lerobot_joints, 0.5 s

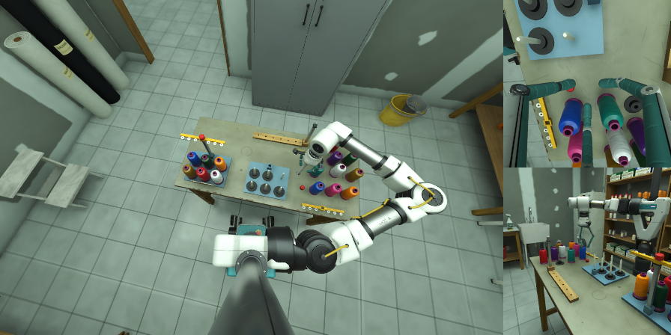R joints 106 69 -103 118 -86 88 -87, 411 -267 149, -1 0 -100, 71 -71 -1, 44, tips 0 -28 200, 25 14 200, -24 14 200. Torso joints 335. Base. Camera 73 -7 1035, 36 2 -93, 3 -100 0
{"j1.pos": 106.0, "j2.pos": 69.0, "j3.pos": -102.7, "j4.pos": 117.6, "j5.pos": -85.7, "j6.pos": 87.8, "j7.pos": -87.1, "grip.pos": 25, "thumb_x.pos": 0.0, "thumb_y.pos": -28.5, "thumb_z.pos": 199.8, "index_x.pos": 24.9, "index_y.pos": 14.4, "index_z.pos": 199.6, "middle_x.pos": -24.5, "middle_y.pos": 14.5, "middle_z.pos": 199.8, "t1.pos": 335.3, "forward.pos": 0.0, "left.pos": 0.0, "turn_left.pos": 0.0}

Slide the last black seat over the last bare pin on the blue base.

{"j1.pos": 106.8, "j2.pos": 70.0, "j3.pos": -106.2, "j4.pos": 97.4, "j5.pos": -86.3, "j6.pos": 86.4, "j7.pos": -90.4, "grip.pos": 25, "thumb_x.pos": 0.0, "thumb_y.pos": -28.5, "thumb_z.pos": 199.8, "index_x.pos": 25.0, "index_y.pos": 14.5, "index_z.pos": 199.6, "middle_x.pos": -24.6, "middle_y.pos": 14.6, "middle_z.pos": 199.8, "t1.pos": 332.7, "forward.pos": 0.0, "left.pos": 0.1, "turn_left.pos": 0.0}
